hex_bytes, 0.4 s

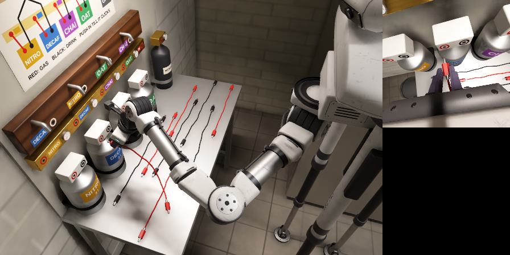R -290 750 649, -52 84 16, 32 1 95, 17. Base. Camera 987, -3 73 69, 100 4 0

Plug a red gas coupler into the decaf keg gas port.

8E684688E80B7FA80CFFF800800800
